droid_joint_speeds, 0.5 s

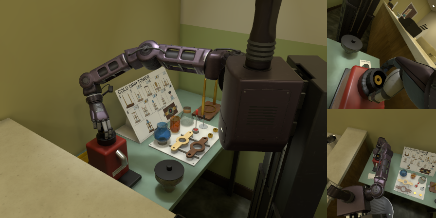R joints 93 29 -135 46 159 -81 -125, 531 -211 253, 0 1 -100, -51 86 1, 64, tips 13 1 105, 19 77 105, 5 78 105, -8 34 56, -18 33 50. Torso joints 772. Base. Camera 245 653 860, 6 -86 -50, -100 -6 0

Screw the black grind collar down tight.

[-0.01, -0.01, 0.00, -0.01, 0.00, 0.00, 0.00, 0.20, 0.000, 0.000, 0.000, 0.000, 0.000, 0.000, 0.000, 0.000, 0.000, 0.000, 0.000, 0.000, 0.000, 0.000, 0.000, 0.004, 0.000, 0.000, 0.000]
